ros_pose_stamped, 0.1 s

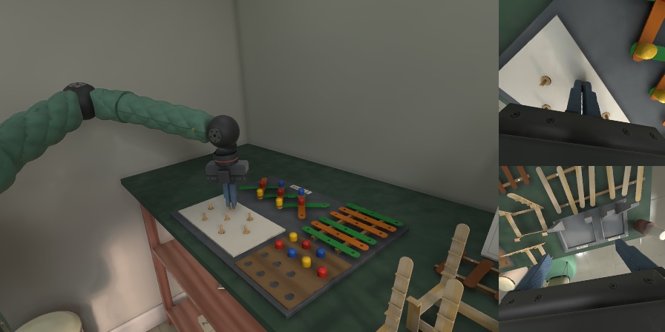R 679 -511 255, 0 0 -100, 0 -100 0, 110. L 671 265 33, 0 0 -100, 70 -71 0, 4. Base. Camera 309 -445 422, 49 80 -34, 83 -55 -9
right_pose: {position: {x: 0.6788, y: -0.5108, z: 0.2547}, orientation: {x: -1.000, y: 0.000, z: 0.001, w: 0.001}}
right_gripper: {position: 0.1100}
left_pose: {position: {x: 0.6712, y: 0.2649, z: 0.0326}, orientation: {x: -0.925, y: -0.380, z: -0.001, w: 0.001}}
left_gripper: {position: 0.0044}
base: {forward: 0.0000, left: 0.0000, turn_left: 0.000}

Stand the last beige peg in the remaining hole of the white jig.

right_pose: {position: {x: 0.6790, y: -0.5107, z: 0.2546}, orientation: {x: -1.000, y: 0.000, z: 0.001, w: 0.001}}
left_pose: {position: {x: 0.6713, y: 0.2646, z: 0.0325}, orientation: {x: -0.925, y: -0.380, z: -0.001, w: 0.002}}
left_gripper: {position: 0.0245}
